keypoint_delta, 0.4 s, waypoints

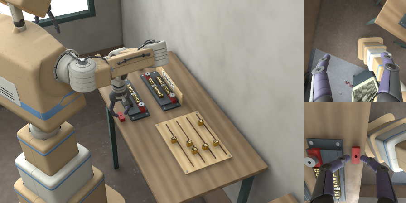R -144 1215 1237, 0 100 0, -91 0 -41, 25, tips 0 -21 146, 0 20 146. L -504 963 1581, 0 100 0, 81 0 -59, 126, tips 0 75 146, 0 -74 147. Base. Camera 1239, 0 68 73, 100 0 0

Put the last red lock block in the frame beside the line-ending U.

R499501499504501502496501498t500500500i500502500 L500500500 B500500500
